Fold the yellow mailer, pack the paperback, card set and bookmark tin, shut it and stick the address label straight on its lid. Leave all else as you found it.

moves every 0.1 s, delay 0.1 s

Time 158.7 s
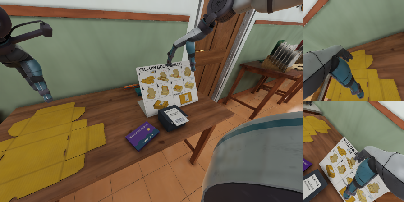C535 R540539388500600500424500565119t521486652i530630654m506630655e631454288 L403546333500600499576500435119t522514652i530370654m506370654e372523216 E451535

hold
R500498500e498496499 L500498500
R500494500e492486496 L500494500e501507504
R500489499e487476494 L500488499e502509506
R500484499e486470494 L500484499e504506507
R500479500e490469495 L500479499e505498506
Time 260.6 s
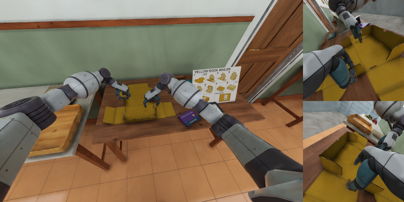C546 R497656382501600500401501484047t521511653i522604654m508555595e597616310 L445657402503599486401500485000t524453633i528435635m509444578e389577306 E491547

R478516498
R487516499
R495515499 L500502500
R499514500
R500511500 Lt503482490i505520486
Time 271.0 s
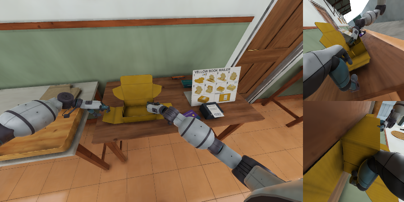C546 R504657393501536593400506498000t525544632i528563634m508559584e614636269 L413659366530595508408531476026t524474634i525410635m509446593e349581256 E491547

Le502509497
Le504517494
Le506521493
Le507520493
Le508521494
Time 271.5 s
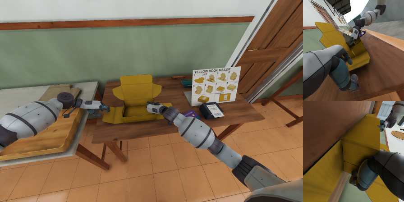C546 R504657393501536593400506498000t525544632i528563634m508559584e614636269 L413659366530595508408531476026t524474634i525410635m509446593e351588254 E491547

Le508522494
Le509522494
Le509519495
hold
hold
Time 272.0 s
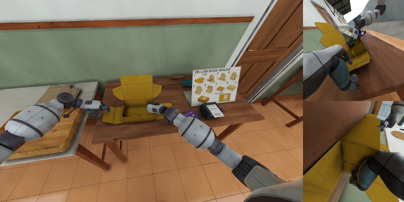C546 R504657393501536593400506498000t525544632i528563634m508559584e614636269 L413659366530595508408532476026t524474634i525410635m509446593e355597251 E491547

hold
L508508504500501499500
L516514507500501498500
L521517508500502498500
L518513507501501498500t500498500i500502500
L513504505501501498500i500501500
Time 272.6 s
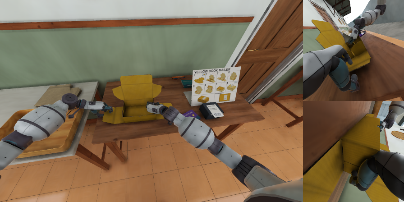C546 R504657393501536593400506498000t525544632i528563634m508559584e614636269 L419664368533594508409534477026t524474634i525410635m509446593e360602255 E491547

L510497502t501494499i501505499m500500497
R501507501505500501500 L506492502500500499500t500498499i500502500m500499500
L505494501t500496500i501505501
L503495501i500504501m500500502
L503495501i501505500
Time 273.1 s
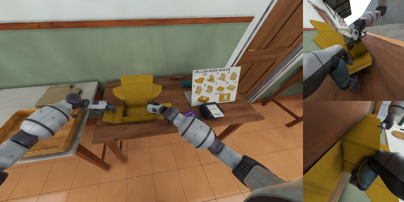C546 R504657393501536593400506498000t525544632i528563634m508559584e614636269 L423662369535593508409536478019t524470633i525415635m509445593e360602255 E491547

L504496501t500501499i500502499
L505496501t500496498i501505498m500500497
L504497500t501490496i502510495m500501496
L503497500t501487496i502512495m500501496
Lt501486495i502512494m500500496
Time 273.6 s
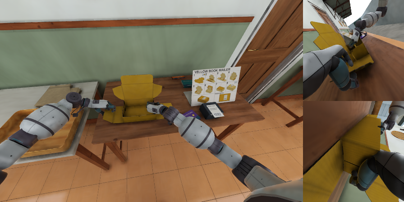C546 R504657393501536593400506498000t525544632i528563634m508559584e614636269 L425660369535593508409536478008t525463631i527424632m509446590e360601255 E491547

L501499501t501491497i501506497m500500496
L500500501i500503499m500500496
L500500501i500500501m500500496
L500500501
L501499502t501493497i500502500m500500496
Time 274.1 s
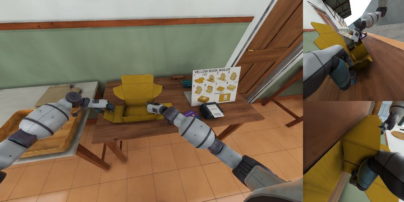C546 R504657393500536593400506498000t525544632i528563634m508559584e614636269 L425659369535593508409536478000t525457629i528432629m509444587e360601255 E491547

Lt502486495i502511497m500500496
Lt502482494i502512497
Lt502482494i502511497m500500496
Lt502480492i501512495
Li502513493m500500497
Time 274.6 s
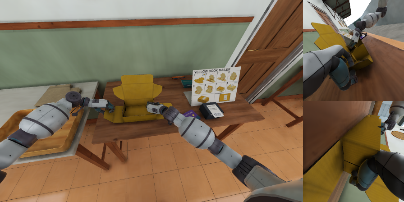C546 R504657393501536593400506498000t525544632i528563634m508559584e614636269 L425659369535593508409536478000t524457631i528435631m509442584e360601255 E491547

Lt503479490
hold
L508494502498500508500
L522482504494500522500
L530473506493499528500
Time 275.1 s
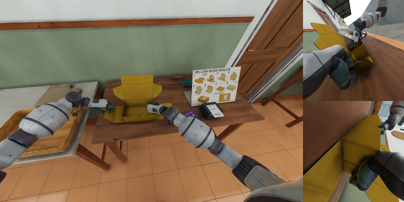C546 R505657393501536593400506498000t525544632i528563634m508559584e614636269 L426658369528596507407529478000t524457632i529436632m509441583e359597259 E491547

L528476505495499522500e500472529
L523484503496499514500
L520487504497499510500
L523488504497499509500t504479489
L526490505497499508500
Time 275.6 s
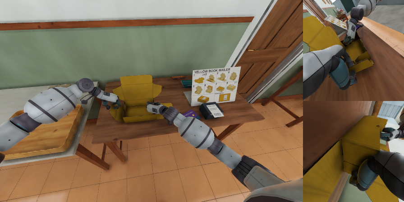C546 R505657394501536593400507499000t525544632i528562634m508559584e614636269 L436647371496600500403496477000t524457632i529437632m509441583e360588271 E491547

L529492505496499509500
L528496505496499509500
L526499505497500508500
L522502504498499506500
L513503503498499503500t502489495i501505496m500501500
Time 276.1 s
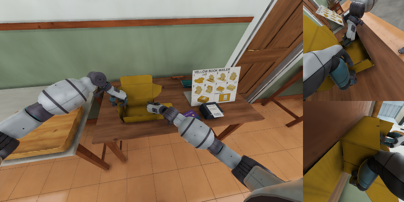C546 R504657394501536593400506499000t525544632i528562634m508559584e614636269 L447643372481598497404480478000t524457632i529438632m509440582e367586282 E491547

L500503502499499499500t499500500i500501500m500500501
L485504500500499494500t500501500i500499500e488500487
L472505498502499489500
L464507497502499485500t500500499i500498500
L462509496503500484500t500500499i499498500m500500499
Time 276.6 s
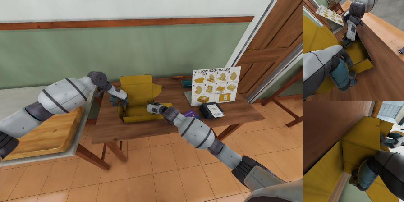C546 R504657393501536593400506499000t525544632i528562634m508559584e614636269 L443643371488599498403488477001t523460633i529437632m509440583e362586274 E491547

L465507496503500485500t500504500i499494501m500501500
L470502497503500487500t501509502i498486502m500503504
L475490498503500489500t501508502i498486503
L478476498502500491500t500504500i498490502m500503507
L481468499502495491500t500500499i499495501m500502506e486489481
